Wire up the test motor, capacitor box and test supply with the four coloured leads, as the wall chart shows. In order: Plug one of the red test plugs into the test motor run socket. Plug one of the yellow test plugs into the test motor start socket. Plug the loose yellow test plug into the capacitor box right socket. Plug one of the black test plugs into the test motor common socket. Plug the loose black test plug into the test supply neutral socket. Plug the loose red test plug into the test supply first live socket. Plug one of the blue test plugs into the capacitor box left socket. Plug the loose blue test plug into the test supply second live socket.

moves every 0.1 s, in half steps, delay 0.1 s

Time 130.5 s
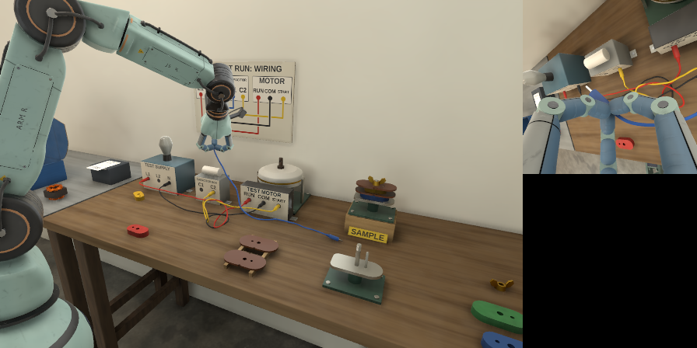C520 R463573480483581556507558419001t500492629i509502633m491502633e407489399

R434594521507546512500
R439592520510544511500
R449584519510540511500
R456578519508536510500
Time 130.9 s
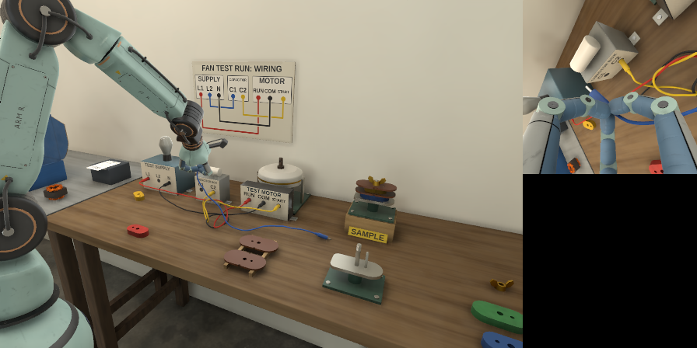C520 R449593485496577564476561425001t500492629i509502633m491502633e403488399

R461576523507534507500
R468574527507528504500
R479570529505520503500
R494552527503510502500
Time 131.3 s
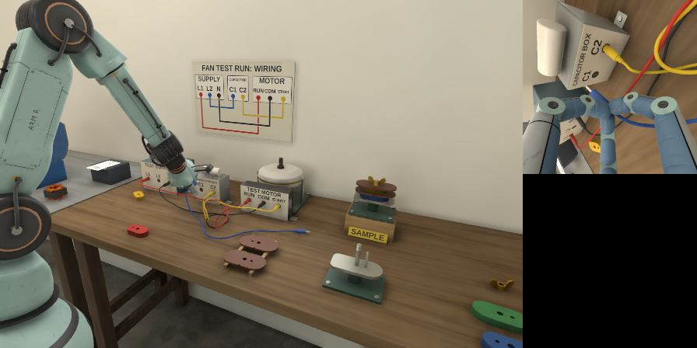C520 R441610490508574567455563436001t500492629i509502633m491502633e405492408

R503532521
R502512511
hold
hold
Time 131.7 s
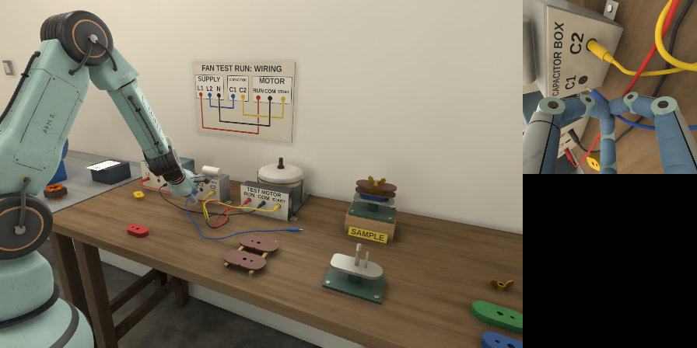C520 R440618494510573568452563439001t500492629i509502633m491502633e409496415

hold
R502500501
hold
hold
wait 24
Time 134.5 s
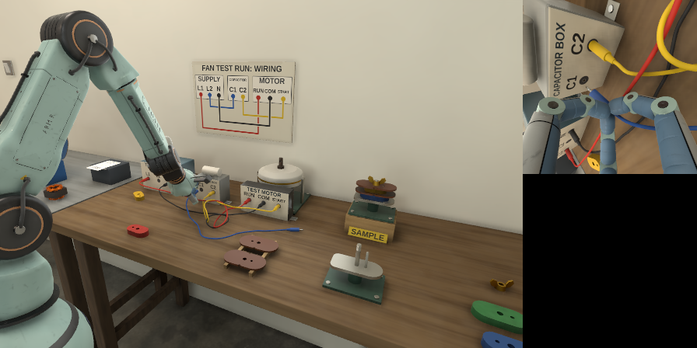C520 R440618494510573568452563439001t500492629i508502633m491502633e409496415

hold
hold
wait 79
R501500503494500501500
R503500507491500503500
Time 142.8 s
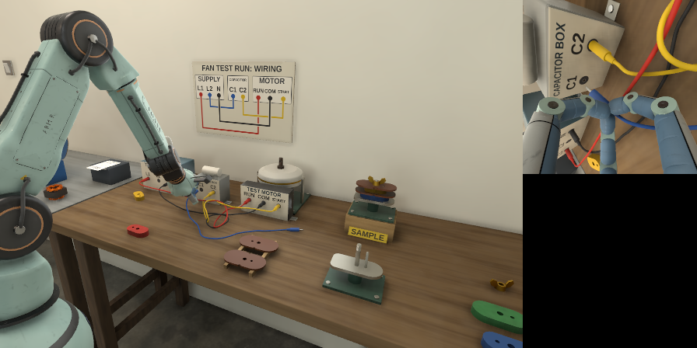C520 R440618494510573568452563439001t500492629i508502633m491502633e409496415

R503498509490502505500
R505498510490502505500
R505498510493500503500
R505500508496500502500
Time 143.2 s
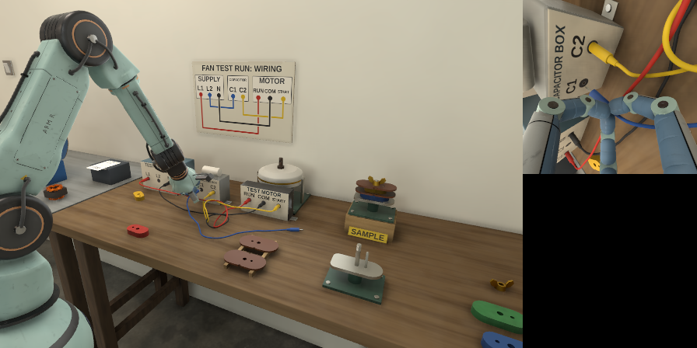C520 R441618496508578562450557435001t500492629i508502633m491502633e409496415

R503502507
R498502506
R497504505
R498504506
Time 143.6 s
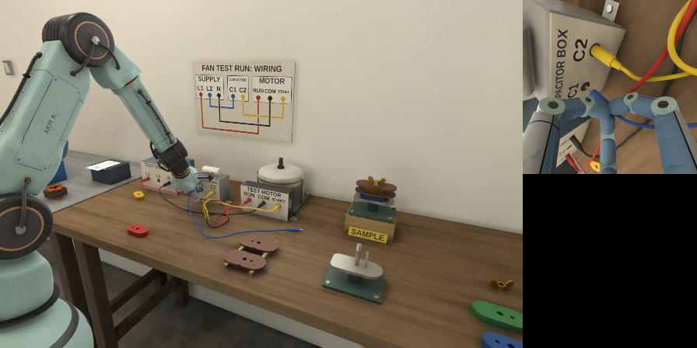C520 R441618497507579561449555434001t500492629i508502633m491502633e409497416

R498504506
R497504508
R498502506
R502500504
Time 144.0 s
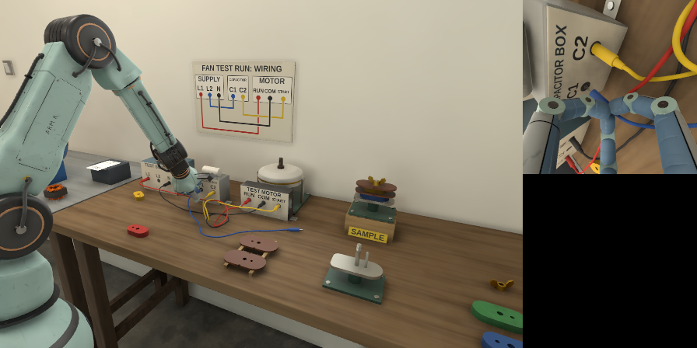C520 R441619499507579561449555434001t500492629i509502633m491502633e409498417

R506498506
R506498509
hold
Rm515494489
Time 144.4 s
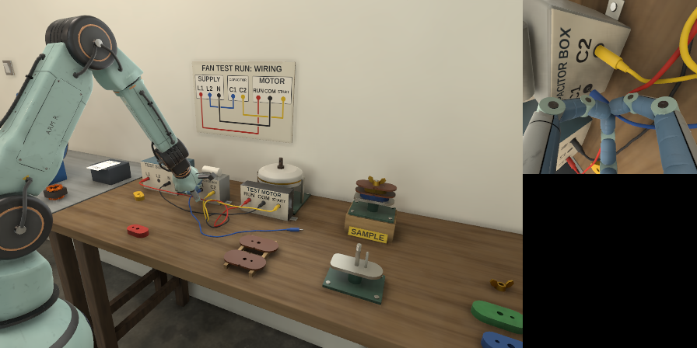C520 R442619499507579561449555434001t500492629i509502633m491502633e410498418

hold
hold
Rt500505497i484493487m516493487
R501500506503500499500t500506497i483493487m517493487
R505500508507502497500
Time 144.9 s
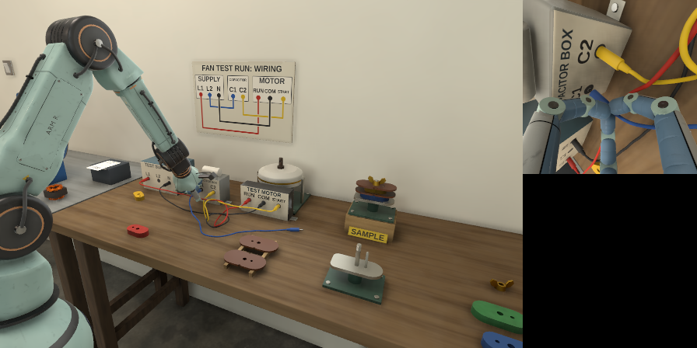C520 R442619500507579561449555434001t500492629i508502633m491502633e410498418

R505500510510504495500
R505500510510504495500i482492486
R507502512507502497500t500506496
R509502515m518492486
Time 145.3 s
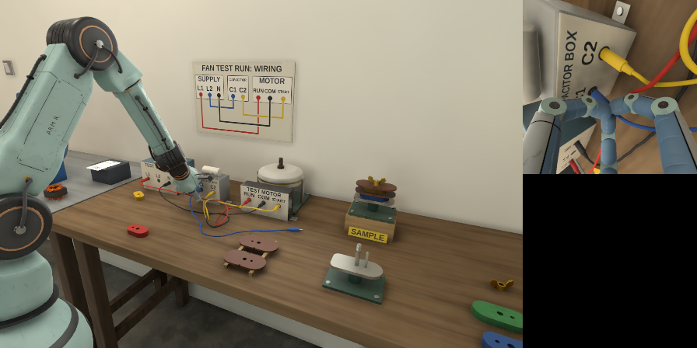C520 R442619501511575565450561439001t500493629i509503634m491503634e410498418

R510500518
R508500517
R509500515
hold
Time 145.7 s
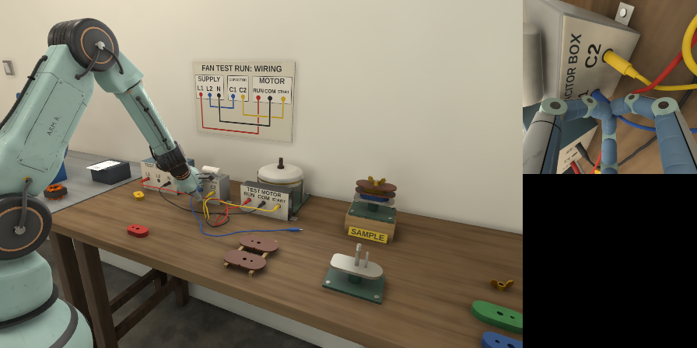C520 R443618502511575565450561439001t500494629i509504634m491504634e410499419

hold
R504500505t500504497i483491486m517491487
R499500497t500498500i492496492m508496493
R497500491t500489502i504503497m497503497
R494498487t500486503i510507499m491507499
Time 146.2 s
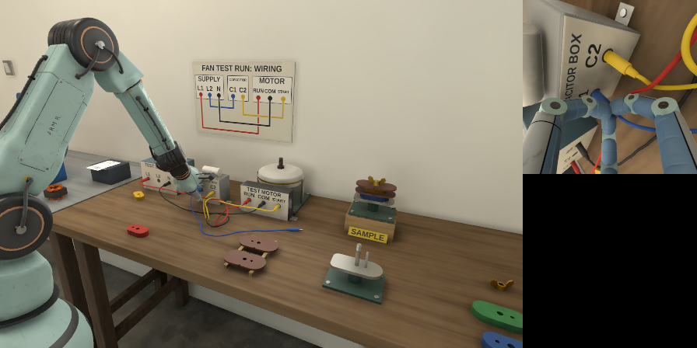C520 R443618502511575566450561439001t500493630i508503634m491503634e410499419

R489486476i511509500m490508500
R486470467498500499500i511507501
R487448458i507505501m497502501
R489432447i502501500
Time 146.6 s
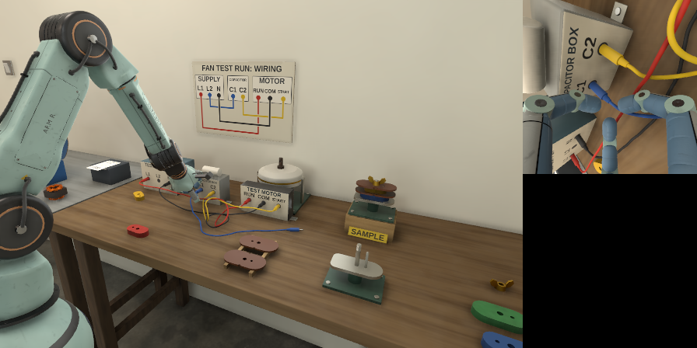C520 R441615497512575566450561439025t500480633i518511632m482510632e407495414

R500428433i498499500
R518434421
R544452421
R566470424
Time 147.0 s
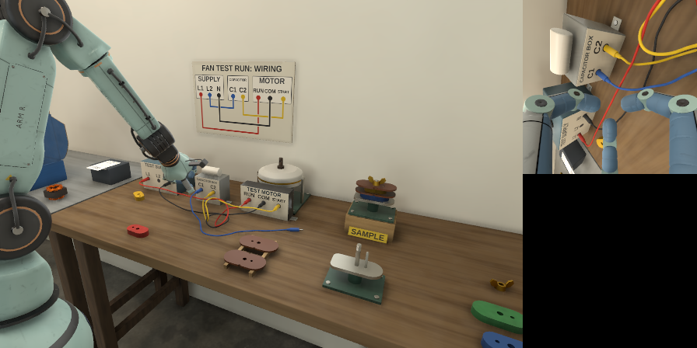C520 R441600483512574566450562439027t500479633i519511632m481511633e398487397

R574484434
R570492450
R559496464
R542500475
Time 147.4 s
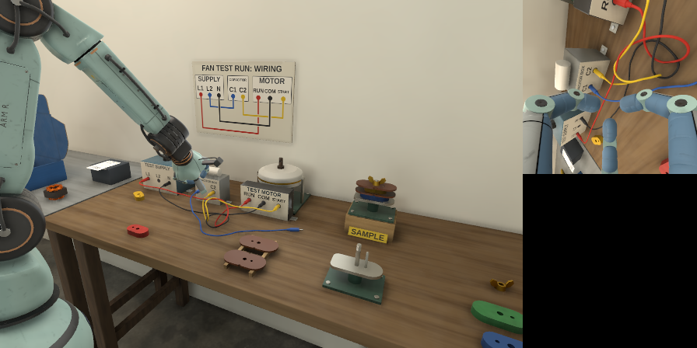C520 R455595469511575566450561439026t500479633i518511632m481511633e398485393

R523500486
hold
hold
hold
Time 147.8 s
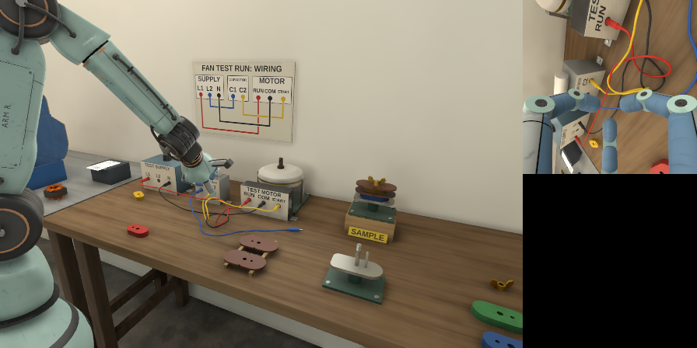C520 R461595465511575566450561439026t500479633i518511632m481511633e400486394

R502500501
R503500499 B500501500
R506500499 B500502500
R507500497 B500504500
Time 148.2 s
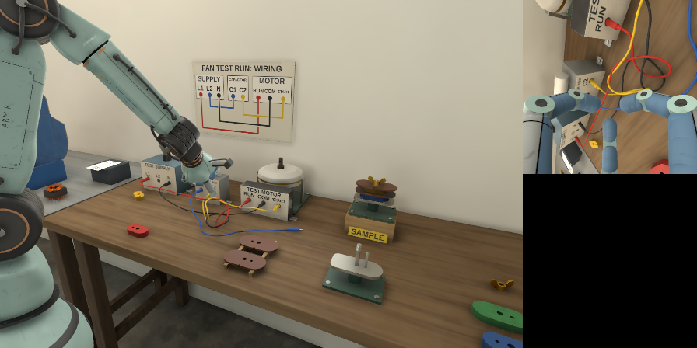C520 R461595465511575565450561439026t500479633i518511632m481511633e400486394

R508500495 B500505500
R509500497 B500506500
R513500494 B500507500
R514500493 B500508500
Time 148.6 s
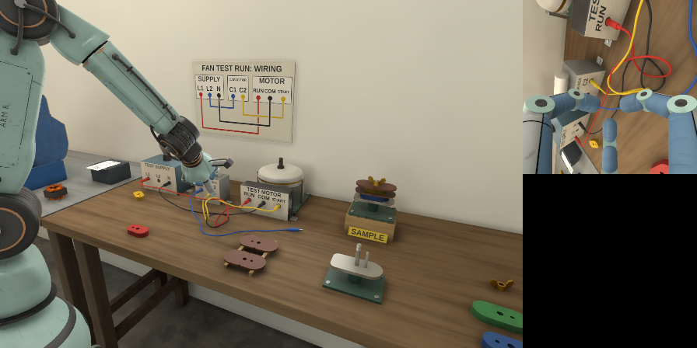C520 R461595465511575565450561439026t500479633i518511632m481511633e399486395

R515500491 B500509500
R517500492 B500510500
R520500491 B500511500
R521500490 B501512500
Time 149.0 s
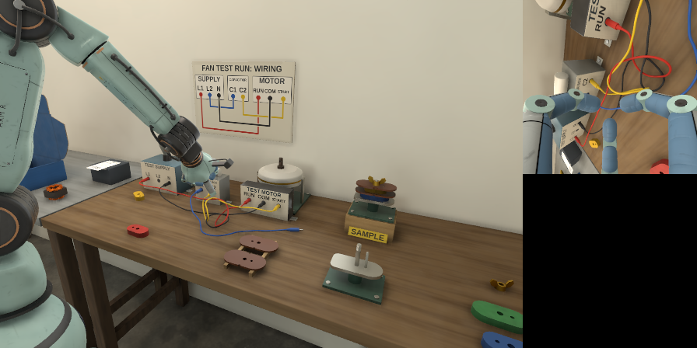C520 R461595465511575565450561439026t500479633i518511632m481511633e397487398

R524500489 B501513500
R524500489 B500513500
R525500488 B500514500
R528498487 B500515500
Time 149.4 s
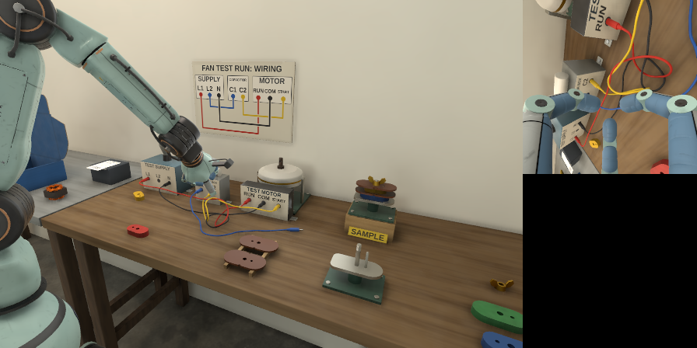C520 R461595465511575566450561439026t500479633i518511632m481511633e395488401

R528500487 B500515500
R528500487 B500516500
R530500486 B500517500
R529500485 B500517500
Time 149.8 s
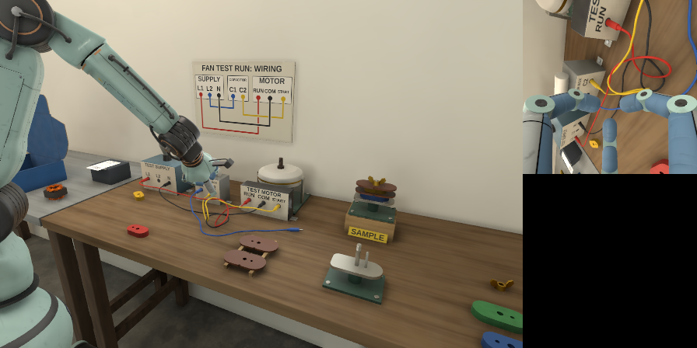C520 R461595465511575566450561439026t500479633i518511632m481511633e393489404

R529500485 B500517500
R530500486 B501516500
R531500485 B501517500
R530500486 B500517500
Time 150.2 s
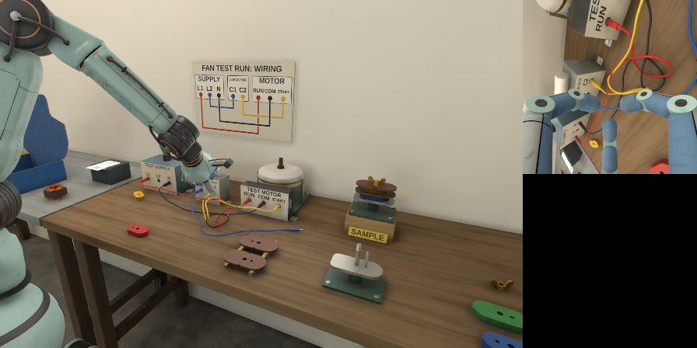C520 R461595465511575566450561439026t500479633i518511632m481511633e391490408

R530500486 B500517501
R529500485 B500516501
R530500486 B500516500
R529500485 B500516499
